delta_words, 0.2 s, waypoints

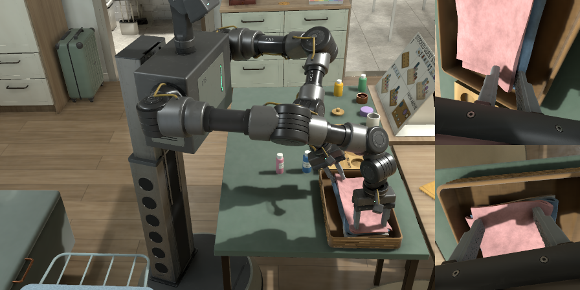R 394 1028 1059, 1 100 0, -100 1 -6, 72. L 341 1020 1276, 44 90 -4, -89 44 7, 24. Base. Camera 1081, -3 56 83, 100 6 0

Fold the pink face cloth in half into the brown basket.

R left 7 up 16 away 1 cw 1 tipright 1 L left 1 up 3 tipaway 0 open 5 B500500500
